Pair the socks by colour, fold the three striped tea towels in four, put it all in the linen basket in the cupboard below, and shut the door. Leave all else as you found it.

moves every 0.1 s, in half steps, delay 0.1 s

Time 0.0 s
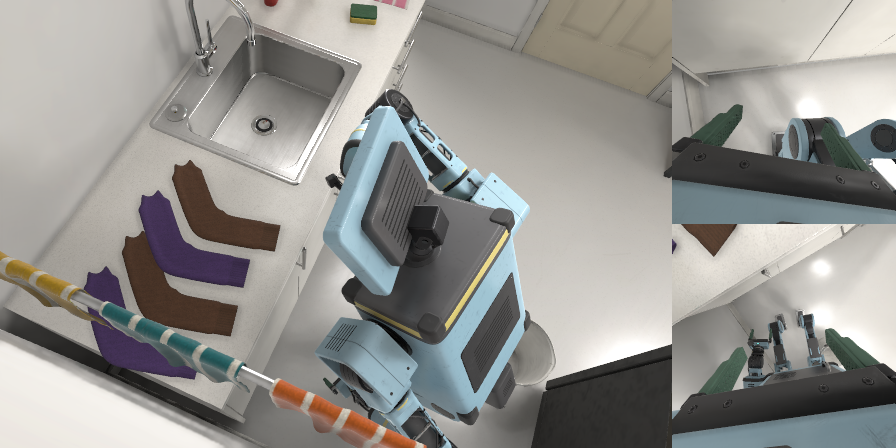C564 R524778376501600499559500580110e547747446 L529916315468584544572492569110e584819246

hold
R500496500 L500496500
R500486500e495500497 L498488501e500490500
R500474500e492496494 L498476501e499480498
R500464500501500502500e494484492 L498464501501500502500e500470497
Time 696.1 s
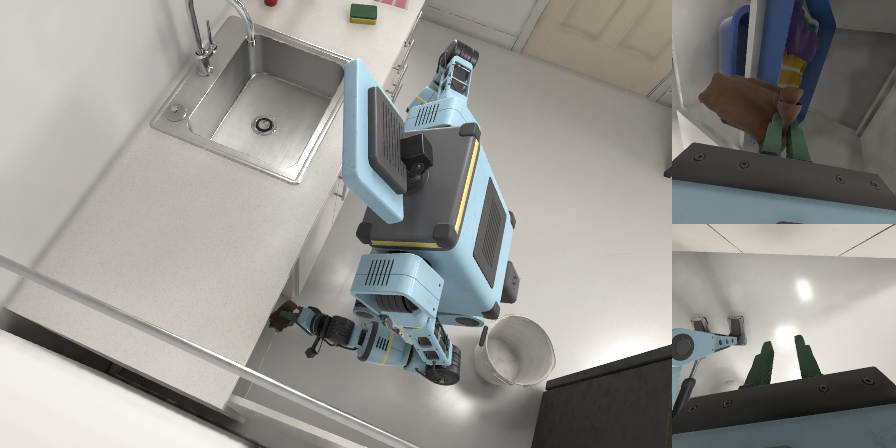C564 R587909506500600500513500599030e616792541 L481876347421553532451415520008e598850309

hold
hold
hold
hold
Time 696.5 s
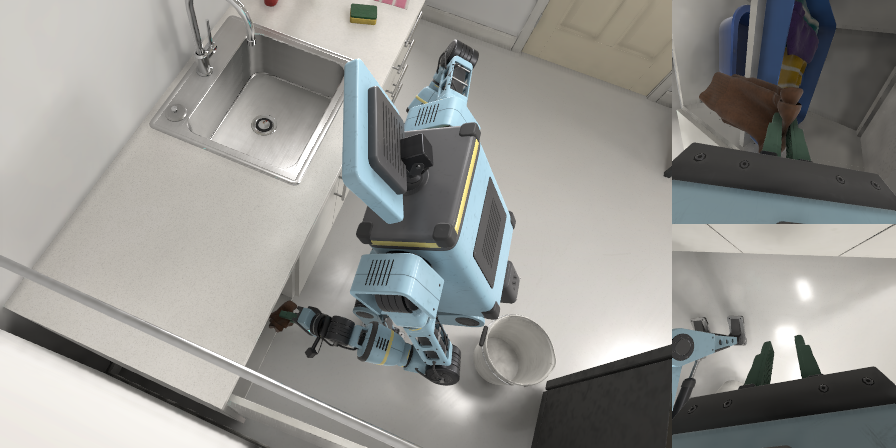C564 R587909506500600500513500599030e616792541 L481876347421553532451415520008e598850309

hold
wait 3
L496482511504500507500
L489462522507500515500
L481446534509500524500
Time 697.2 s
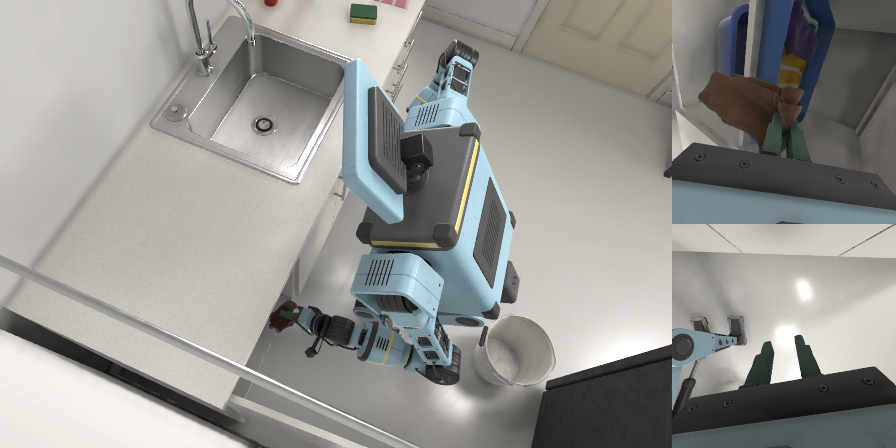C564 R587909506500600500513500599030e616792541 L480874349420549533454413518008e598851310

L475438542513500531500
L470440545514500533500
L467450545513502531500
L462466545510502528500
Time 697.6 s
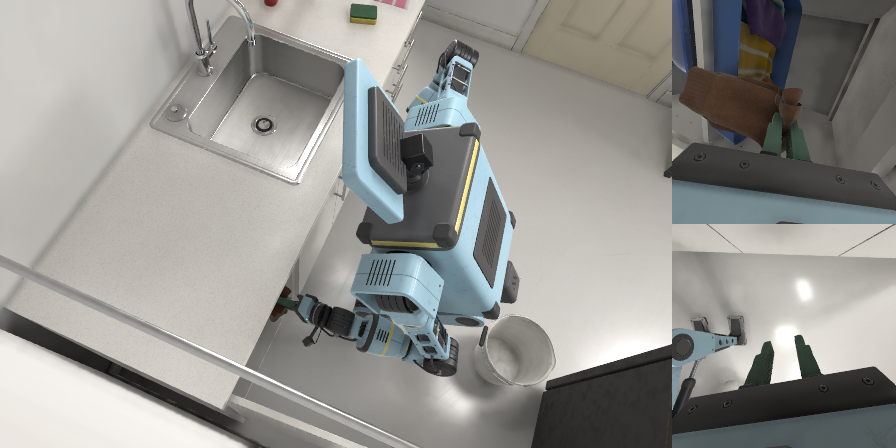C564 R587909506500600500513500599030e616792541 L474861358411528536474404510008e596855317

L458478543508500522500
L453486544507500515500
L449488548506500513500
L444490546505500512500
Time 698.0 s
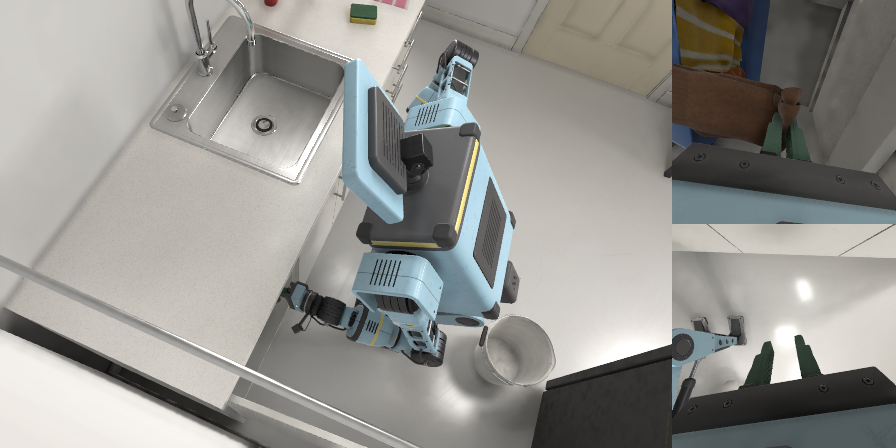C564 R587909506500600500513500599030e616792541 L465857368408512538489401504008e586862326

L440494544503500510500
L439496540504500507500
L440496534502500506500
L439498530
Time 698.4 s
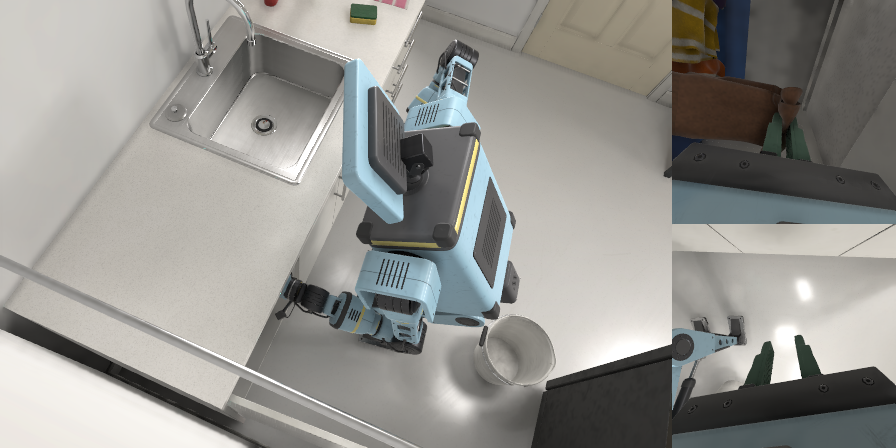C564 R587909506500600500513500599030e616792541 L452855377408505538496400502008e573867335

L438500528
L436500529
L436500529
L438500528
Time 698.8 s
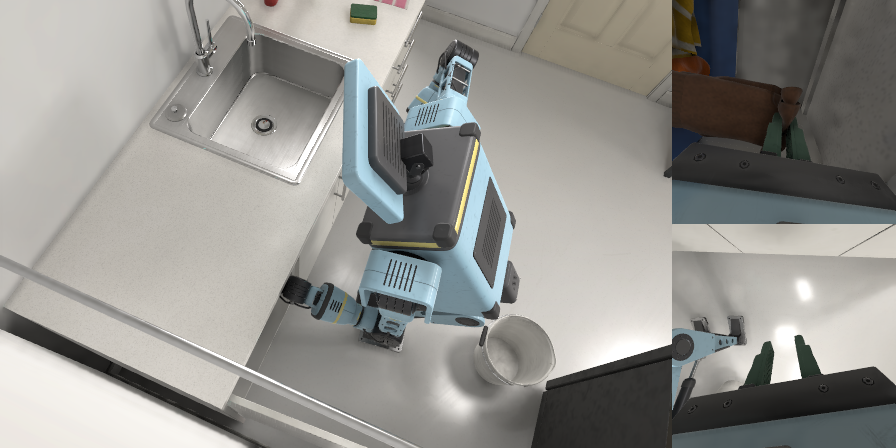C564 R587909506500600500513500599030e616792541 L437855384408504538497400502008e559869342

L438500528e435498522
L435500528
L435500528
L435500528
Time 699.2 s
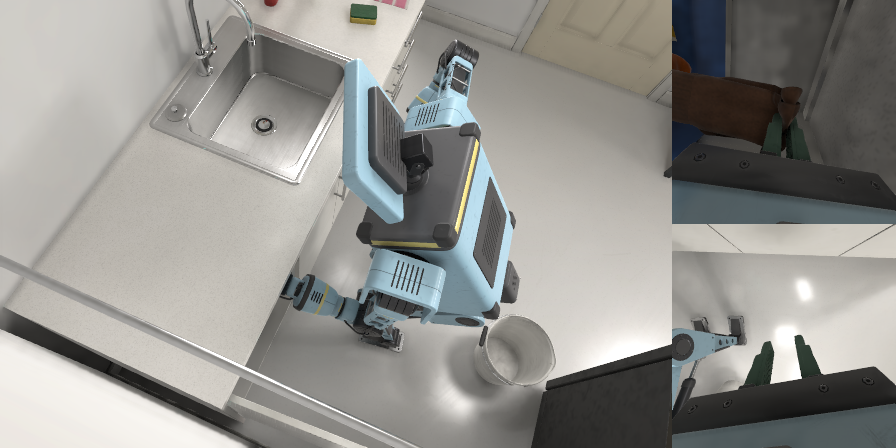C564 R587909506500600500513500599030e616792541 L423855390408504538496400502008e544868347

L438500525
L450500521
L466502515
L482500507
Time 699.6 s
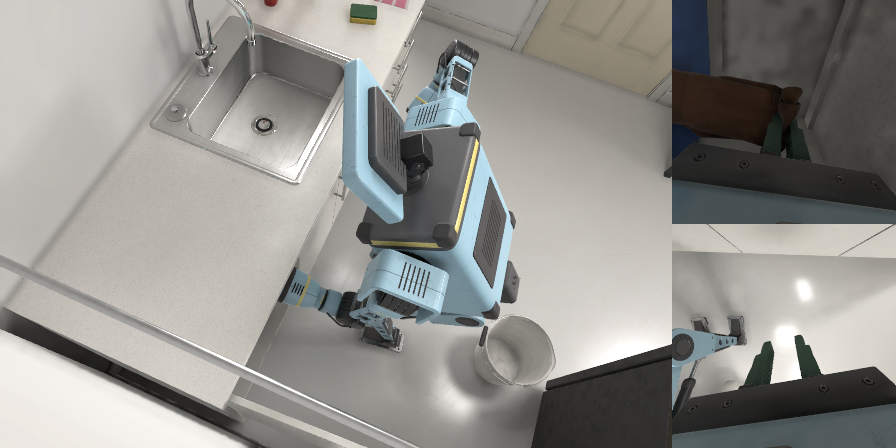C564 R587909506500600500513500599030e616792541 L411856396408504538496400502008e533865352

hold
hold
hold
hold
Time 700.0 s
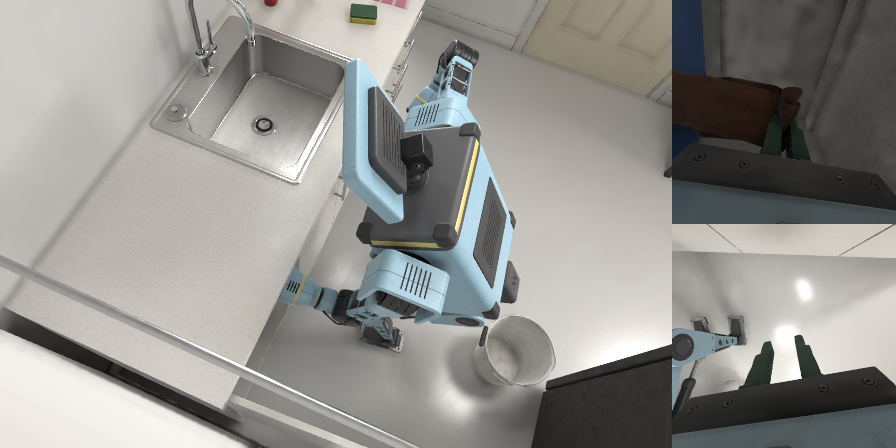C564 R587909506500600500513500599030e616792541 L410856396408504538496400502008e533865352

hold
hold
hold
hold
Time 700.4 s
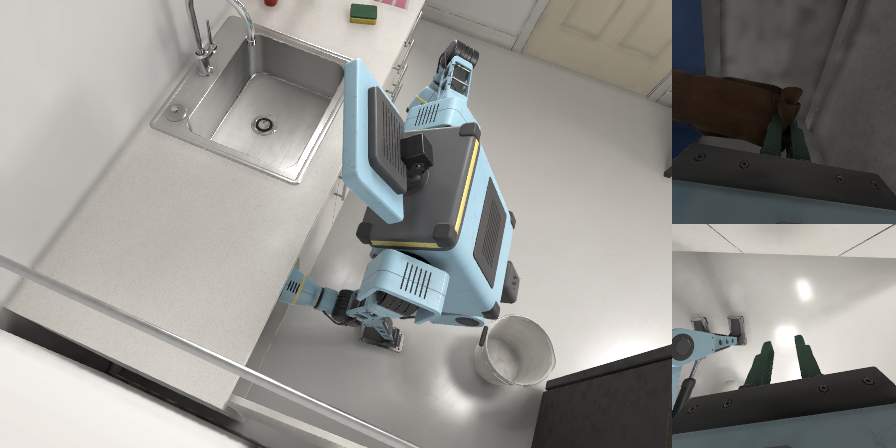C564 R587909506500600500513500599030e616792541 L410856396408504538496400502008e533865352

hold
hold
hold
hold
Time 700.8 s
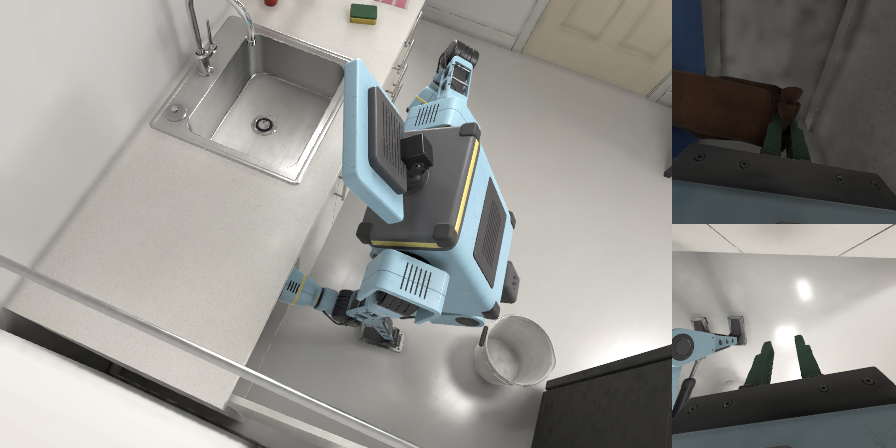C564 R587909506500600500513500599030e616792541 L410856396408504538496400502008e533865352

hold
hold
hold
hold
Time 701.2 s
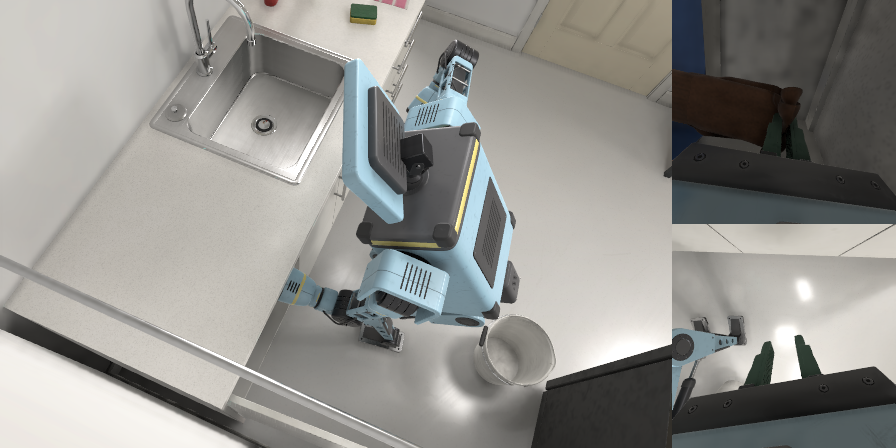C564 R587909506500600500513500599030e616792541 L410856396408504538496400502008e533865352

hold
hold
hold
hold
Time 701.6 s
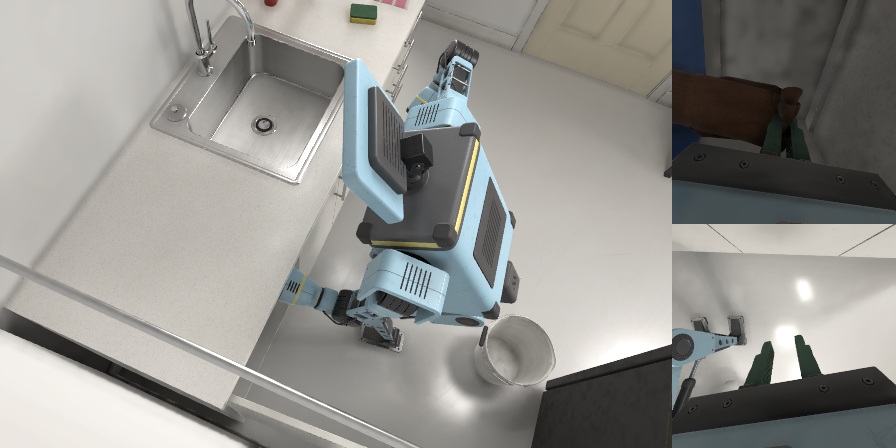C564 R587909506500600500513500599030e616792541 L410856396408504538496400502008e533865352

hold
hold
hold
hold
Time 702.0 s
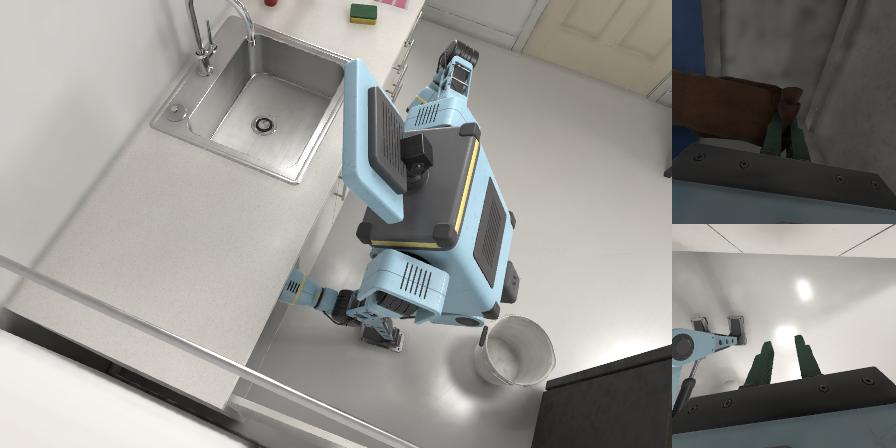C564 R587909506500600500513500599030e616792541 L410856396408504538496400502008e533865352

hold
hold
hold
hold
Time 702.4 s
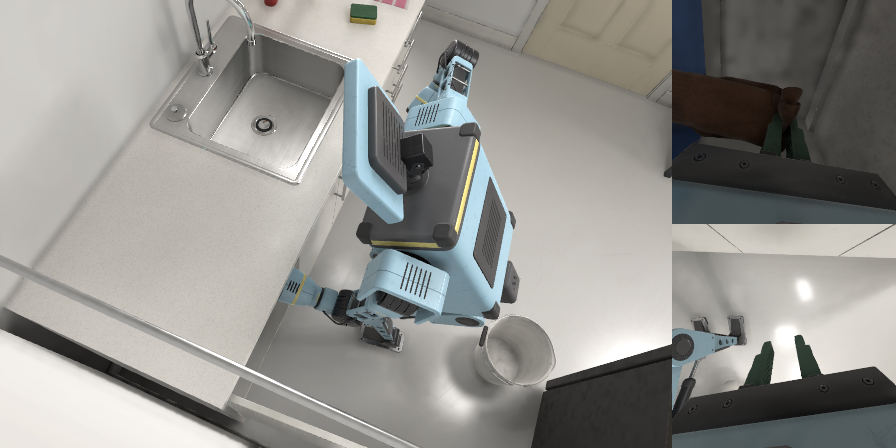C564 R587909506500600500513500599030e616792541 L410856396408504538496400502008e533865352

hold
L500516503498500494500
L500534503494500487500
L500548503492500478500
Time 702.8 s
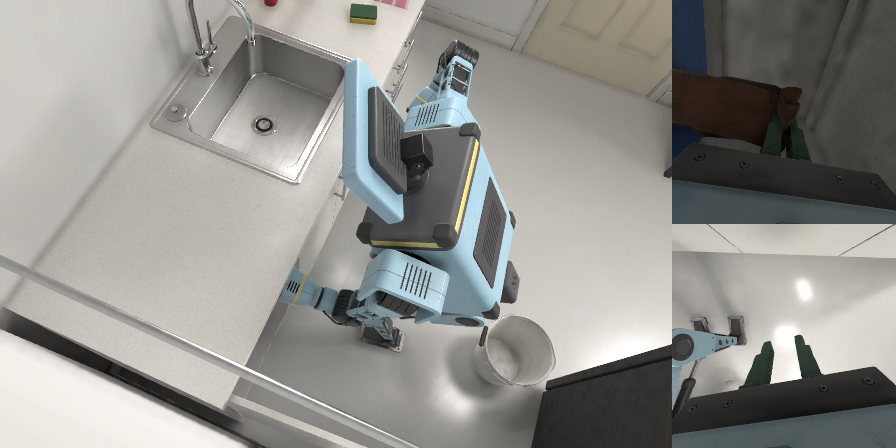C564 R587909506500600500513500599030e616792541 L410858396408508538493400503008e533865353

L501558502490500472500
L509562498487500469500
L516562494486500467500e504498515
L524558491487498469500e508500509
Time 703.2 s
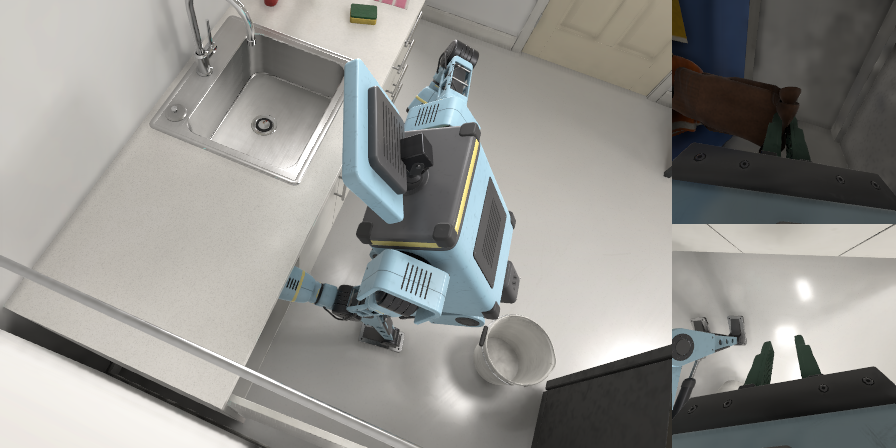C564 R587909506500600500513500599030e616792541 L411871396412530537472405511008e533864357

L531556487487498469500e509502508
L534556485487500469500e509502508
L534552485487500469500e507500505
L537548485487500469500e504500505
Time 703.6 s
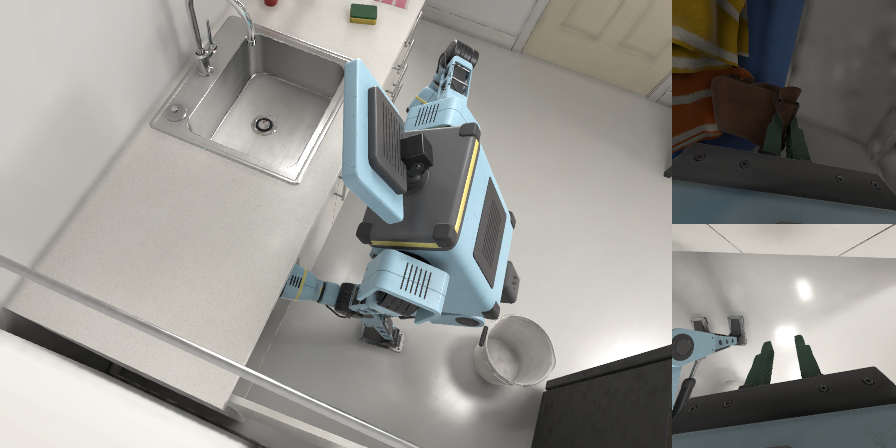C564 R587909506500600500512500599030e616792541 L418883394421553533451415520008e535865358

L541548484487500469500
L543546483487500469500
L543542483487500469500
L542542481486500467500
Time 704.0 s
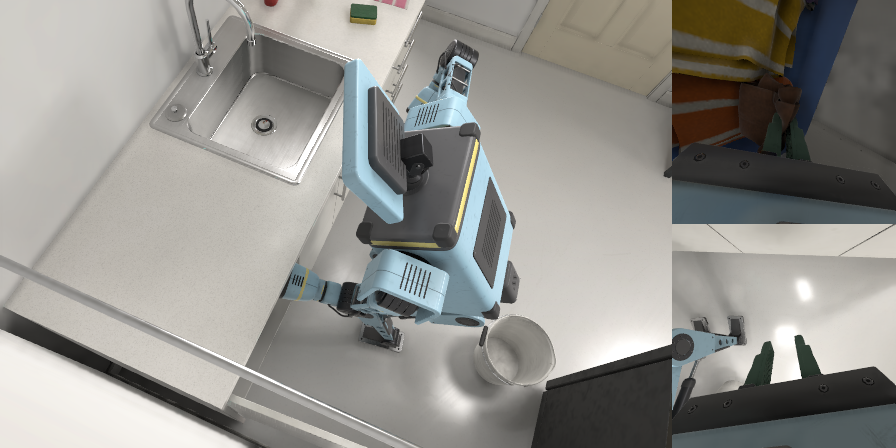C564 R587909506500600500513500599030e616792541 L427893390436572527433431527008e536865359

L540540483486500467500
L541536484487500469500
L540534485489500470500
L531526487491500476500
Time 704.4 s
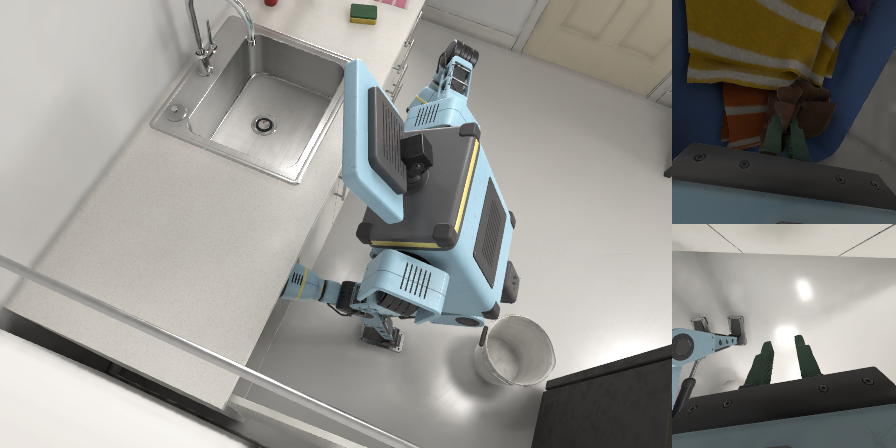C564 R587909506500600500512500599030e616792541 L436901386455587519419451533008e535864360

L521518491493500482500
L512510495
hold
L502500499
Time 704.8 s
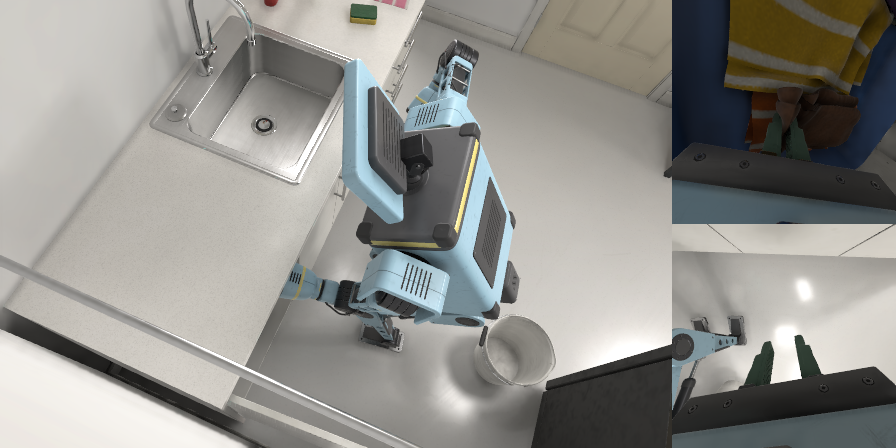C564 R587909506500600500513500599030e616792541 L440905384464592515415461535008e534864360

hold
hold
hold
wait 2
L510500497498500494500
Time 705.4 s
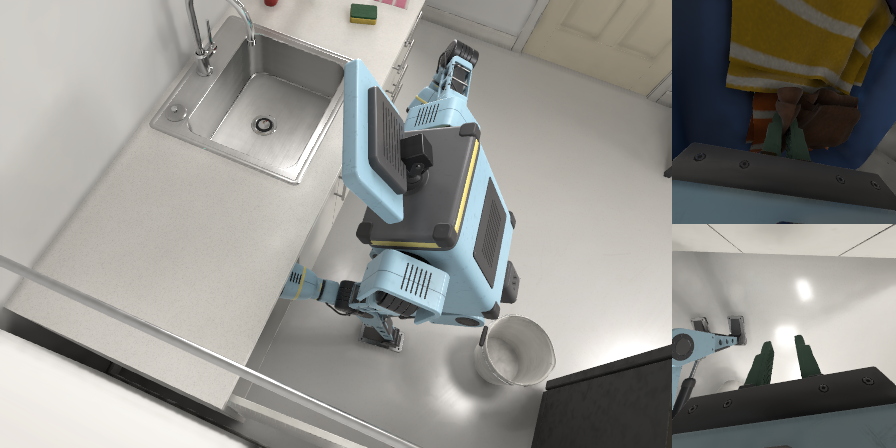C564 R587909506500600500513500599030e616792541 L440904384464592515415461535008e535864360

L518502493496500493510
L515500493496500495508
L507500496497500497518
L504500499
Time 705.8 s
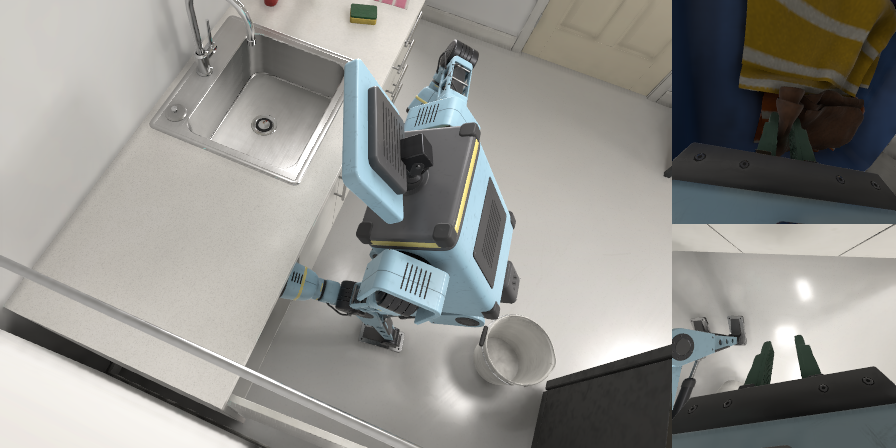C564 R587909506500600500513500599030e616792541 L443905383467594513413465536016e535864360

L504500499500500497530
L504498499
L504496499500500500534
L504482499505500512500
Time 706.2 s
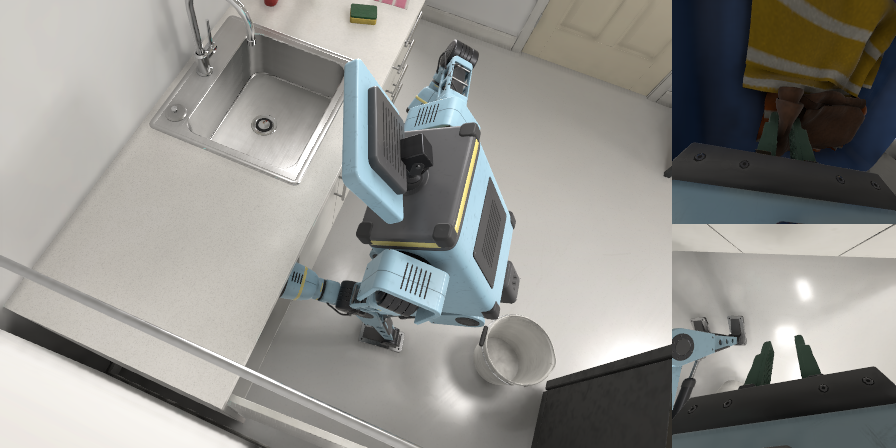C564 R587909506500600500513500599030e616792541 L444904383468594513413466536026e536865360

L502464499510502525526
L502458499513502531500
L502458499514500533500e552512481
L502456496514500533500e550510479
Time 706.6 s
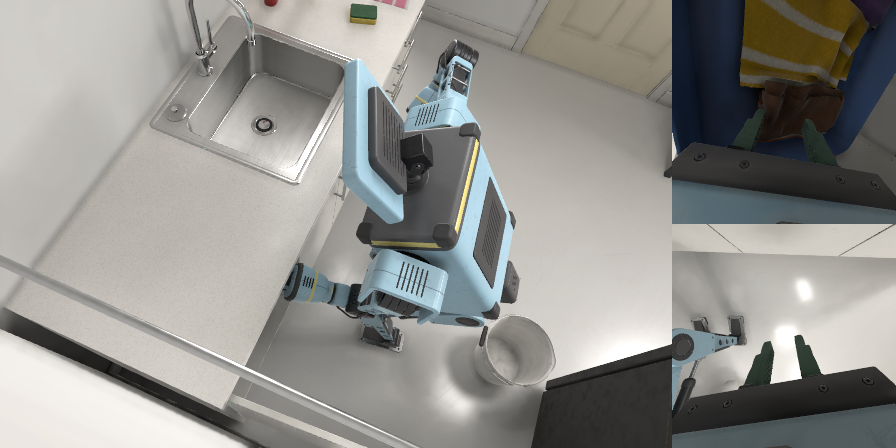C564 R587909506500600500513500599030e616792541 L444896383449584521423445532052e546867357

L502456493511500532500e549506481
L501456492513500531500e547504479
L502460490513500531500e542504478
L501474492508500519500
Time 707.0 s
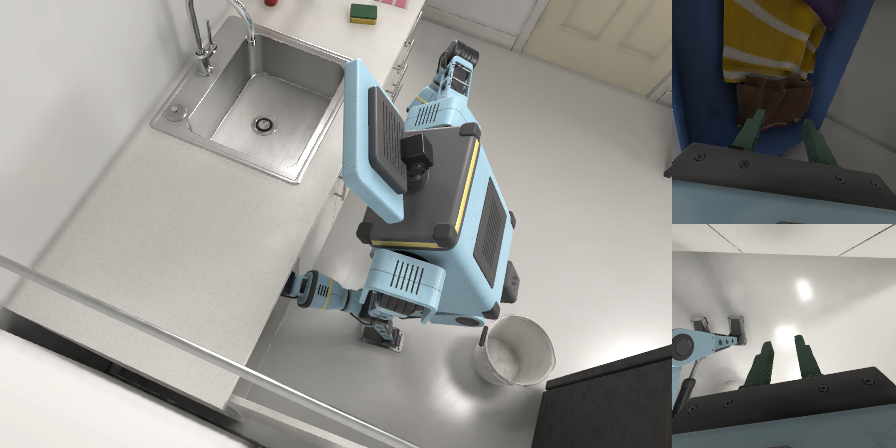C564 R587909506500600500513500599030e616792541 L445886381431567528438426526052e556868352

hold
hold
hold
L520496486
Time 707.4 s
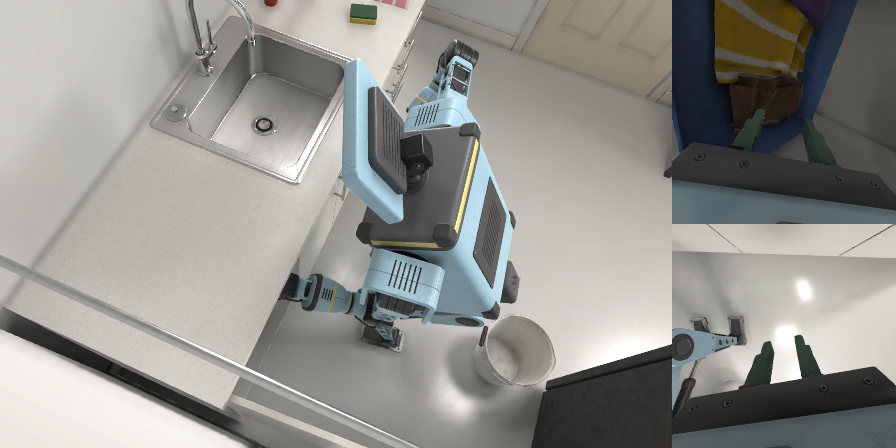C564 R587909506500600500512500599030e616792541 L445885380430565529440424525052e557868352

L540492470500498503496
L559490452499498506500
L570492437501498504495e577494439
L575496428496498495500e569490430
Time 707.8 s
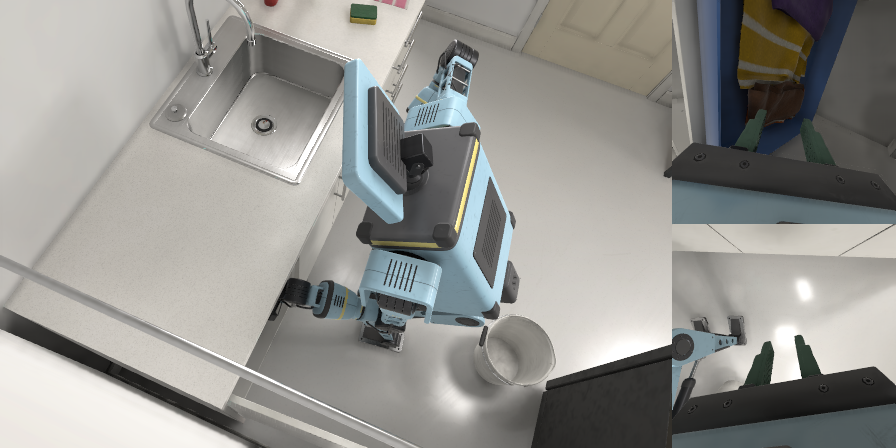C564 R587909506500600500513500599030e616792541 L456883370427563528442422524043e570868344

L576502422490498485494e554488440
L572508417488498476500e538488448
L569510414487498472494e528488449
L564510424484500471500e518488449
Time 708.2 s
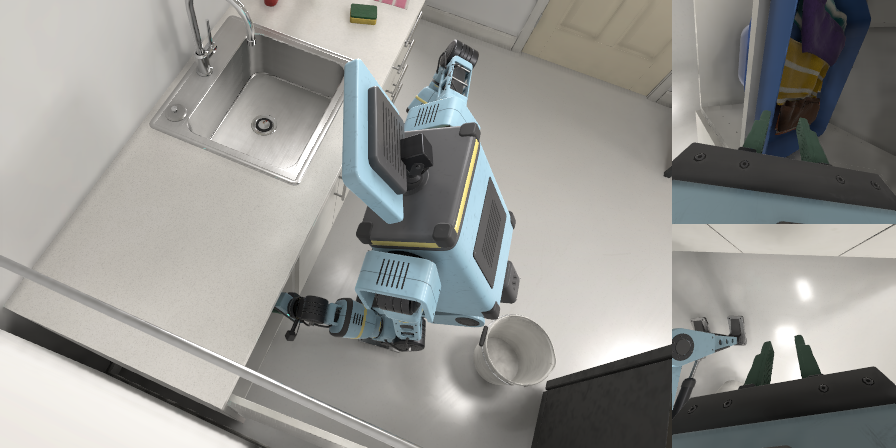C564 R587909506500600500513500599030e616792541 L472884352438575522431434529031e580865331

L562508433481504471496
L555504441480510472500
L552502447481516474495
L550500451481518474500
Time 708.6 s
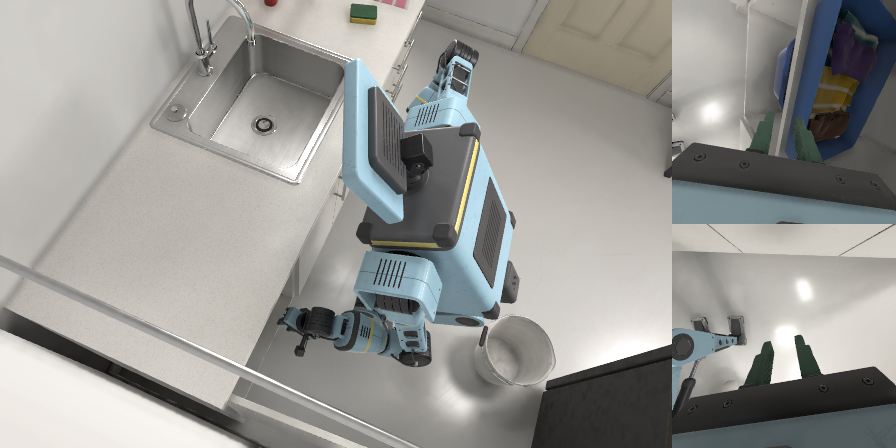C564 R587909506500600500513500599030e616792541 L485885339455588514422454542022e581862319

L548498455481516474496
L543494462482516476500
L540492470482516476500
L529494479486512480500
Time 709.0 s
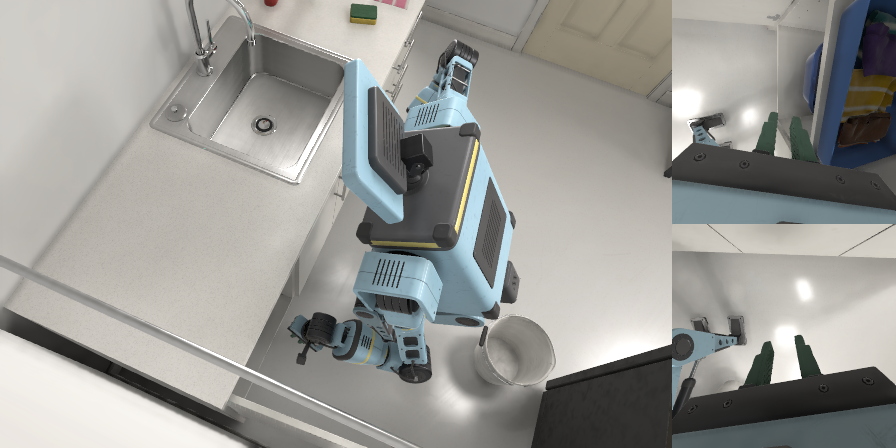C564 R587909506500600500513500599030e616792541 L495883330474596506422475557018e578860309

L518496488491508486500
L509498495495504494500
L502498499497502497497
L500500500
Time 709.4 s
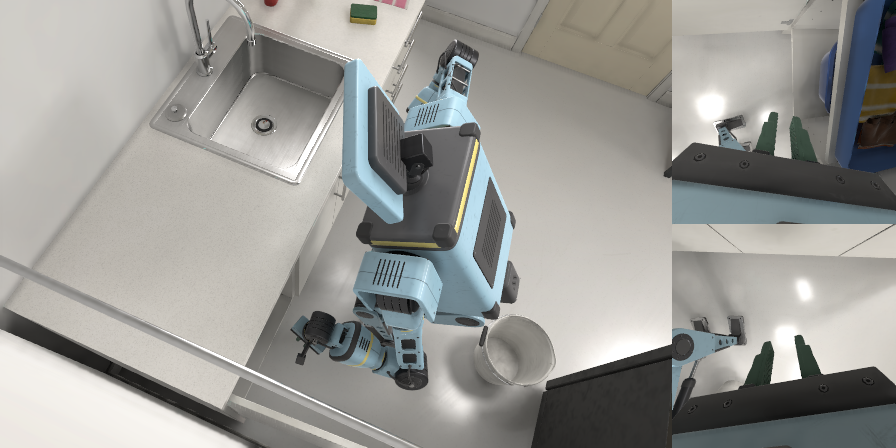C564 R587909506500600500513500599030e616792541 L497883329480598502423483561016e576859306

hold
hold
hold
R500498500 L500498500
R498492501e502492499 L498490501e501492502
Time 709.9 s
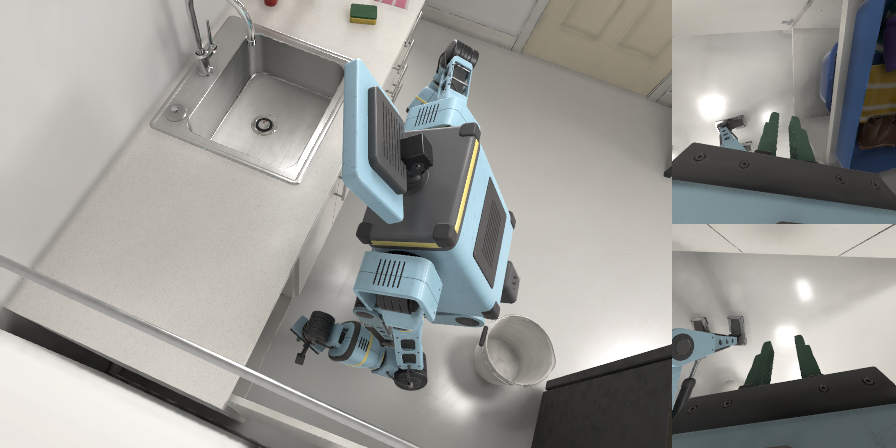C564 R587909506500600500513500599030e616792541 L498883329480598502423483561015e576859306

R498480501e504482499 L498480501501500502500e501484507
R500470500e509472498 L498470501e502476509
R496462501e506464498 L500462500e499470508
R502454499500500500500e503454500 L499454498e495468509
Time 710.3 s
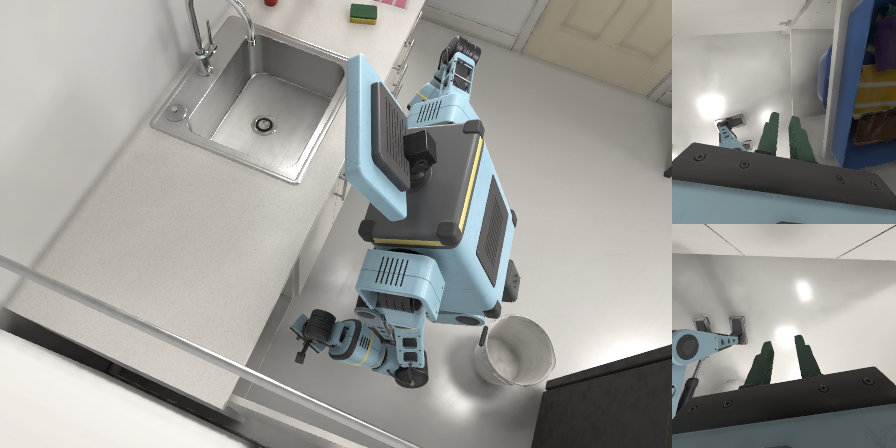C564 R586902506500600500513500599030e617786541 L497876329479598503423482561015e576854308

R500446500e496444501 L499446498e491468508
R496448501e498446501 L500448500e492468506
R500456500500500500500e504456499 L498454501e497466505
R498460501e509462498 L498458501e499464506
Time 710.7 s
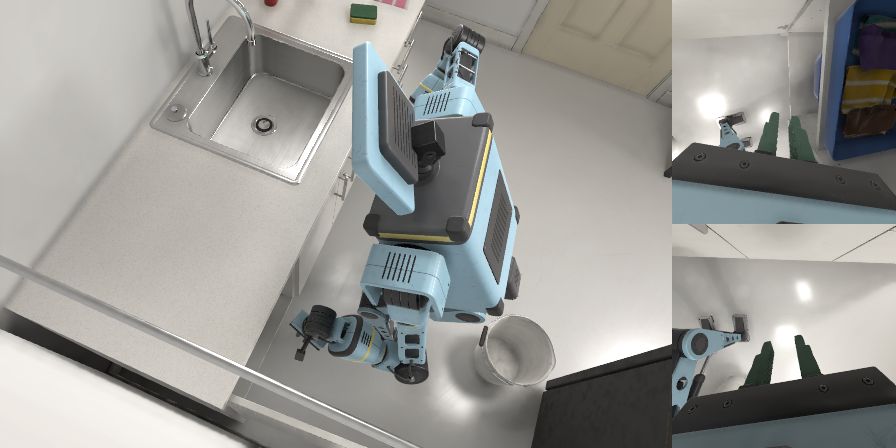C564 R586891506499600500512500599030e616774541 L497865329479598503423482561015e574847309

R500458500e512462495 L500458500500500500500e501462507
R500456500e513460497 L500458500e502462506
R497456500e512458495 L499456498e499462506
R498456501500500503500e512458495 L497454500500500503500e499462506
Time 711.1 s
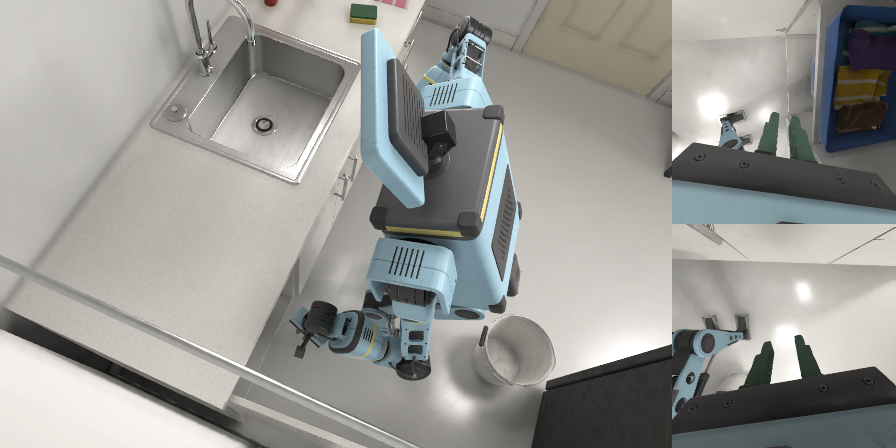C564 R585881506499600501513500599030e619766540 L497855329479598503423482561015e574838311

R500458500e515462496 L498458501e499462506
R496460501e515468496 L500462500500500500500e499462506
R500460500e516468494 L500458500e498462507
R500458500e518466493 L498456501500500500500e499460508
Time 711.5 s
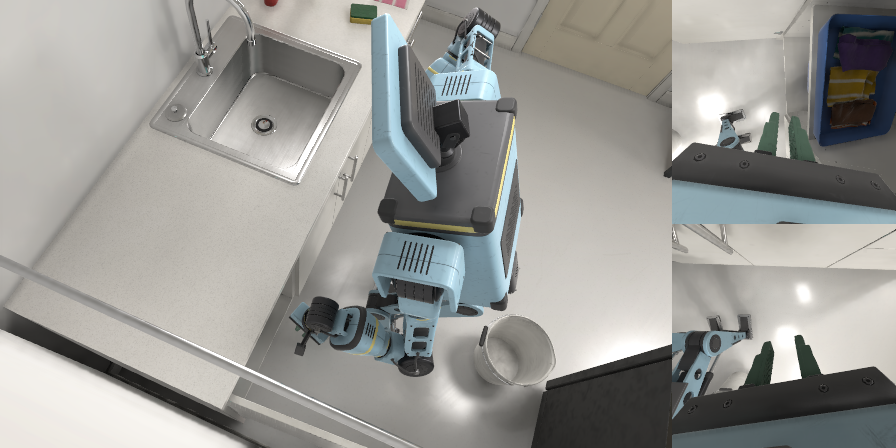C564 R585872506498600500513500599030e622757539 L496846329478598503423481561015e573830312

R498458501e521468493 L500458500e501458507
R501458502e522468492 L500456500e501458507
R498456501e525470490 L500456500e502458509
R500458500e530474489 L500460500500500500500e505458509
